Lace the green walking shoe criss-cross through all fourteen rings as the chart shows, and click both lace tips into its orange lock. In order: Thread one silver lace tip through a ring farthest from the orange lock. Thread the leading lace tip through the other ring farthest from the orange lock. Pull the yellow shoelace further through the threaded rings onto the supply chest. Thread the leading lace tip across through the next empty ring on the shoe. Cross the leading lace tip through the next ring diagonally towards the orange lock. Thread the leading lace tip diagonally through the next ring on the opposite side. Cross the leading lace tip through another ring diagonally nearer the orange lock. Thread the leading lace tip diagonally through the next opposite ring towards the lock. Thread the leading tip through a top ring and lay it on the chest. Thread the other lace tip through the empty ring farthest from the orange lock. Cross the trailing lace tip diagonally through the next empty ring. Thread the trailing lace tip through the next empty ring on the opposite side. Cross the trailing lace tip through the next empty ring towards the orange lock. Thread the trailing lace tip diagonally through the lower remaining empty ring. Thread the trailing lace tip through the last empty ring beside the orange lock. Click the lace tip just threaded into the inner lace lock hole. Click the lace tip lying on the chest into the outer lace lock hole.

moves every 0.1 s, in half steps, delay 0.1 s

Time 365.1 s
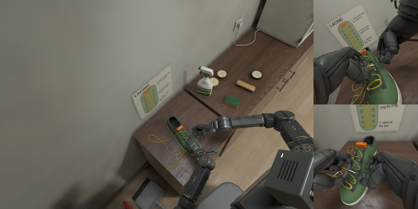C560 R527802363451570449438514578005t515527591i515552592m505536562r492534555l482532550e638759363 L520800355490588546558542430000t515468590i517456591m506462554r491465549l482465544e500779253

L495502498485490510500
L494502496485490510500e523510519
L496502495487490510500
L496502495487488510500e539518513
L495504498487488510500e546520512
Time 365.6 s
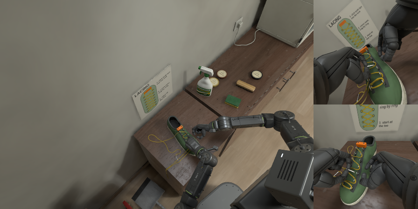C560 R527802363451570449438514578005t515527591i515552592m505536562r492534555l482532550e638759363 L519801355481592536560539431000t515468590i517456591m506462554r491465549l482465544e504781256

L495512498488490507500e552524506
L497522497490494506500e549522498
L499520496e535516495
hold
hold
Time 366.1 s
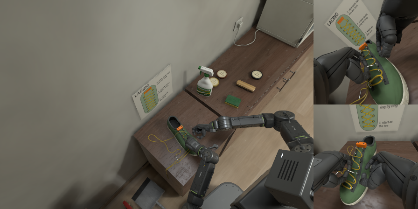C560 R527802363451570449438514578005t515527591i515552592m505536562r492534555l482532550e638759363 L518804354476593529562537431000t515468590i517456591m506462554r491465549l482465544e512785256

hold
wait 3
R499498496
hold
hold
hold
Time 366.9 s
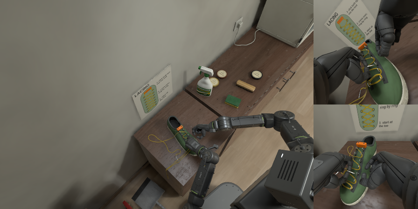C560 R527802363451570449438514578005t515527591i515552592m505536562r492534555l482532550e638760363 L518804354476593529562537431000t515468590i517456591m506462554r491465549l482465544e513785256

L499500498503500497500e507504495
L499500498507500495500e513506490
L499500498508498493500e520510486
R500500496501500502500 L501502497508498493500
R500500496503500501500 L499502498510498494500
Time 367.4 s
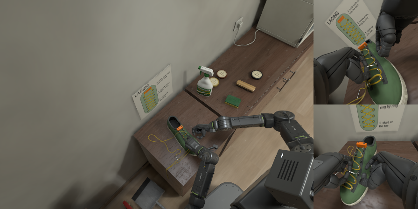C560 R527802363451570449438513578005t515527591i515552592m505536562r492534555l482532550e638760363 L518804355479593532564537432000t515468590i517456591m506462554r491465549l482465544e515786254

L501502497510500494500
R501498497503500501500 L499502496510500494500
R501498497503500503500 L499500496510500492500
R500500496503500503500 L499502496510500492500
R500500496505500502500 L499502498510500492500
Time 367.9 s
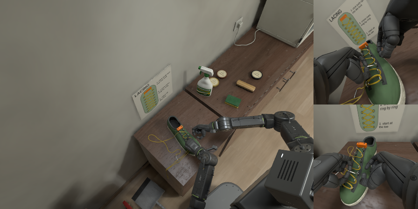C560 R527802363450571450438511578005t515527591i515552592m505536562r492534555l482532550e639760363 L518805355484591538566539435000t515468590i517456591m506462554r491465549l482465544e515787251

R500500496505500502500 L499502498510500494500
R500500496506500504500 L499500498510498494500
L501500497510498492500
R500500496503500503500 L501500497510498492500
R499500496503500503500 L501502497510500492500
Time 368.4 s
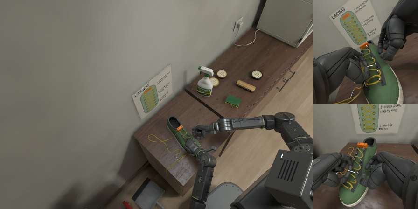C560 R527802363448571452438507578005t515527591i515552592m505536562r492534555l482532550e639761362 L518805355488589544568539438000t515468590i517456591m506462554r491465549l482465544e516787249

R500500496505500502500 L499502496510500494500
R500500496506500504500 L499502498510500494500
L499502498510500494500
R501500497503502503500 L503502501
R499500498505502502500 L503502503505500496500
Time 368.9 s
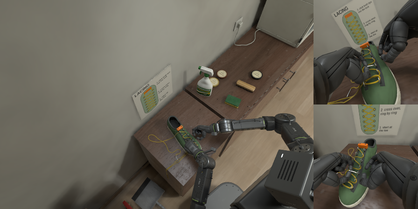C560 R527802362447571454438504578005t515527591i515552592m505536562r492534555l482532550e640762361 L518805355492587549570540441000t515468590i517456591m506462554r491465549l482465544e516787247

R499500498505502502500 L506502504506504498500
R500500496506500504500 L503502503506506498500
R500500496 L503502501507508497500
R500500496504500505500 L503502501507508497500
R500500496503500503500 L503502501507508497500
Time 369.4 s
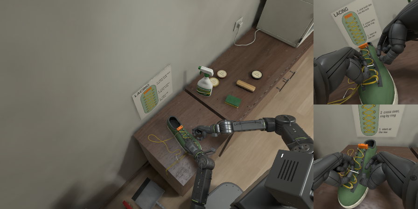C560 R527802362445572457438500579005t515527591i515552592m505536562r492534555l482532550e640764359 L519806356496585553569541440000t515468590i517456591m506462554r491465549l482465544e515787246

R500500496505500502500 L503502503507506497500
R500500496505500502500 L503500503509508496500
R500500496505500502500 L503500503510508498500
R501500497503500503500 L503500503510508498500
R499500498503500503500 L503500503510506498500
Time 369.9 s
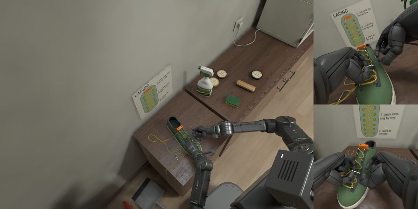C560 R527803362444572459438496579005t515527591i515552592m505536562r492534555l482532550e641765358 L519806357500581558566543439000t515468590i517456591m506462554r491465549l482465544e514787244

R499500498503500503500 L503502503509506496500
R501500497503500503500 L503502503509506496500
L503502503507508497500
L505502502508508499500
R499500498503500501500 L505502502508508499500
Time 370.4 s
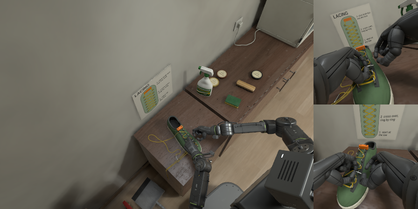C560 R527803362443572460438494579005t515527591i515552592m505536562r492534555l482532550e641766357 L520807358505578562564546438000t514468590i517456591m506462554r491465549l482465544e514787243

R499500498 L505502502508506499500
L503502503
L503502501504502499500
hold
hold
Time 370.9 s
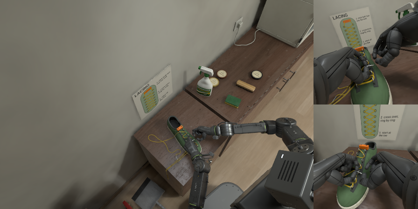C560 R527803362442572461438493578005t515527591i515552592m505536562r492534555l482532550e641766357 L521807359507576565563547438000t514467589i517455591m506462554r491465549l482465544e513787242

hold
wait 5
R499500498502504499500
R498502494503508497500
R494504491503510497500
R494506490502512495500
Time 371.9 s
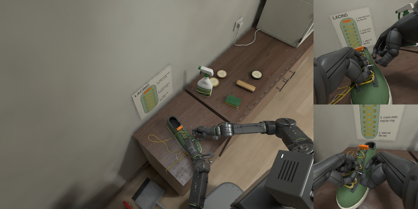C560 R526803362442572463440493579005t515527591i515552592m505536562r492534555l482532550e641767356 L521807359508576565563547438000t514467589i517455591m506462554r491465549l482465544e513787242

R489510489503510497500
R487516488
R489514489
R493508494
hold
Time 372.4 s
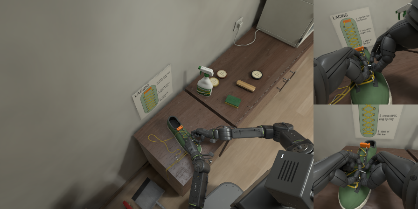C560 R524806360442574467444493583005t515527591i515552592m505536562r492534555l482532550e638772352 L521807359508576565563547438000t514467589i517455591m506462554r491465549l482465544e513787242

Rt500503500i500497500
Rt500505500i500495500
Ri501495500
Rt500504500i501495500
Ri501495499
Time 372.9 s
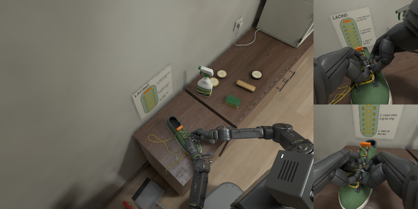C560 R524806360442574467444493583000t515531591i516547592m505536562r492534555l482532550e638772352 L521807359508576565563547438000t514467589i517455591m506462554r491465549l482465544e513787242

Rt500503499i500495499
Rt500500499i500498499 Lt501497499
Rt500502498i500497498m500500498r500500498l500501499 Lt501499500i500502499m500501502r500500501l500500501
Rm500500497l501500498 Lt501503501i499497500m500500505r500501504l501501503
Rt500503498i501497498r500500497 Lt501505501i499493500r501502504l501502504
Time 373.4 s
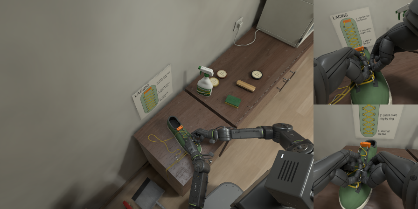C560 R524806360442574467444493583000t515532590i516544592m505536562r492534555l482533550e638772352 L521807359508576565563547438000t514467589i517455591m506463554r491465549l482465544e513787242

Rt500503499m500500497l501500498 Lt501506501i499493500m500500505l500501505
Rr500500498l500500498 Lt500507501i498495500m500500504r500501503l500501503
Ri500496498m500500498r500500498 Lt500506501i499498500m500501504
Rm500500498l500501499 Lt500506501r500500503l500500501
R501500497501500497500r499501498l500501499 L502500499t499505502r500499503
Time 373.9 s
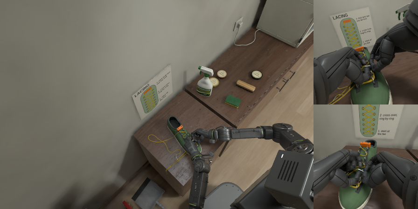C560 R524806360442574467444493583000t515532590i516544592m505537558r492534552l482533546e638772352 L521806359507576565563547438003t515471589i515448591m506463561r492467553l482467549e514787242

R500500500502496495500l500501499 L501492491503500501500t499505502r500499503
R501498504507490491500m500501499l500501499e492478524 L498484484505500502500r499499503
R503496507512484487500r500501499 L496480480509500505500
R506496509515478483500t501504498 L495480481512500508500t499501501r500499500
R504496509518474480500 L496482484515500511500t500498499r500500499
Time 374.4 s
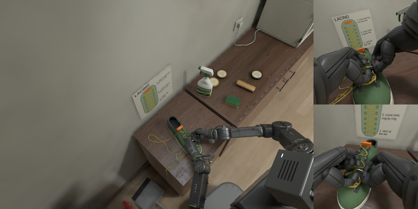C560 R524806360448579467439493579000t514532591i516544592m506537555r491535550l482534545e637768356 L520804357506574567562550439008t515476591i515448591m506464563r491466557l482467550e514787239

R504496509517472478500m500500499r500500499l500500499 L496484484516500513500t500497499
R502494510517472476500i501496497 L495486487515500511500
R502492510517474476500 L495488487514500509500
R503492512514478480500 Lt500499500
R504492511511484483500 L500494494506500504500
